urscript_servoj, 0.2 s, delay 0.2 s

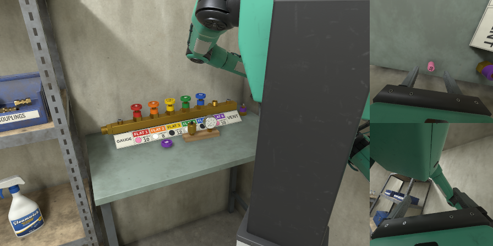R joints -39 1 -19 121 116 -88 49, 158 25 331, -13 79 60, 90 -16 41, 110. L joints 59 33 -91 74 67 -61 9, 633 213 50, 8 -6 -100, 60 80 0, 64. Torso joints 883. Base. Camera -581 -15 609, 77 45 -45, 49 -87 -2
servoj([-0.6774, 0.0184, -0.3323, 2.1081, 2.0295, -1.5327, 0.8618]) # right
rq_move(0) # right
servoj([1.0257, 0.5773, -1.5819, 1.2919, 1.1756, -1.0612, 0.1621]) # left
rq_move(106) # left
set_torso([0.883])
set_base([0.000, 0.000, 0.0000])

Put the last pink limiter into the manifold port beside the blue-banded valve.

servoj([1.0227, 0.5751, -1.5810, 1.2878, 1.1749, -1.0576, 0.1599]) # left
rq_move(157) # left
set_base([0.000, 0.000, -0.0006])
